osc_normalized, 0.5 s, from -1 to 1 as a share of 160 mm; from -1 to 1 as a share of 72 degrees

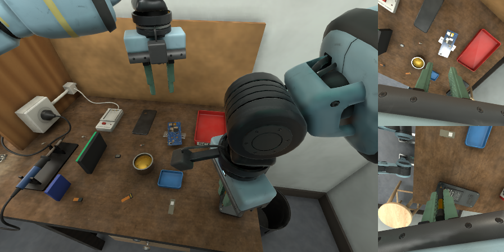R 377 -44 86, 0 0 -100, 91 41 0, 12. L 567 122 196, 0 0 -100, 35 -94 0, 32. Base. Head 8 45. Camera 236 11 410, 70 10 -71, 14 -99 0

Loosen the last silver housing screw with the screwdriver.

[-0.001, -0.001, -0.072, 0.000, -0.001, 0.389, 1.00, 0.000, 0.000, 0.000, 0.000, 0.000, 0.000, 0.41, 0.000, 0.000, 0.000, 0.000, 0.000]
